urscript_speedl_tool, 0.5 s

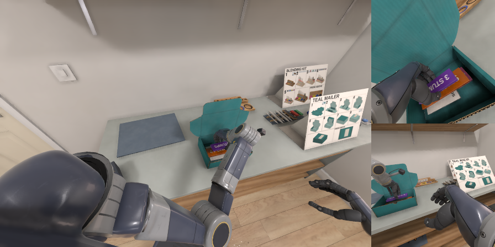R 446 476 139, -59 60 54, 41 -35 84, 52, tips 15 13 125, 21 80 126, 4 80 126, -13 81 122, -27 83 109. L 207 546 405, -1 100 0, 22 0 -98, 34, tips 15 -21 124, 21 -70 126, 4 -70 125, -12 -70 122, -27 -66 109. Base. Head 26 44. Camera 617, 0 69 72, 100 0 0

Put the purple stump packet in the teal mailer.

speedl(in_tool([0.000, 0.000, 0.000, 0.00, 0.00, 0.00]), a=5) # right
rq_move(118) # right
set_thumb([0.000, 0.000, 0.000]) # right
set_index([0.000, 0.000, 0.000]) # right
set_middle([0.000, 0.000, 0.000]) # right
set_ring([0.000, 0.000, 0.000]) # right
set_little([0.000, 0.000, 0.000]) # right
speedl(in_tool([0.001, 0.000, 0.054, 0.00, 0.00, 0.00]), a=5) # left
rq_move(166) # left
set_thumb([0.000, 0.037, 0.008]) # left
set_index([0.001, -0.020, 0.004]) # left
set_middle([-0.001, -0.014, 0.004]) # left
set_ring([0.000, -0.005, 0.001]) # left
set_little([0.000, -0.002, 0.000]) # left
set_base([0.000, 0.000, 0.000])
set_head([0.00, 0.00])
